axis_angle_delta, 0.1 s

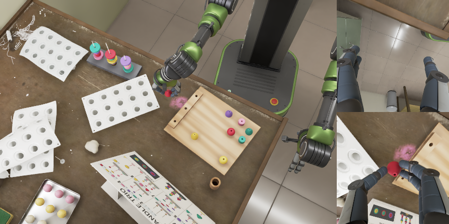R 522 -376 109, 0 1 -100, -22 97 1, 23, tips 0 -19 145, 12 21 146, -12 21 147. L 627 163 94, 0 0 -100, -100 0 0, 126, tips 0 75 145, 12 -74 147, -12 -74 147. Camera 1074 -136 1357, -35 -16 -92, -28 96 -6

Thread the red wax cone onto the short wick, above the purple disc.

right position: -3.2 -6.6 2.3; rotation: 0.01 0.02 1.00 2.0; gripper: 0.8; thumb: 0.0 0.5 -0.2; index: 0.0 -0.4 -0.1; middle: 0.0 -0.5 -0.1
left position: 0.0 0.0 0.0
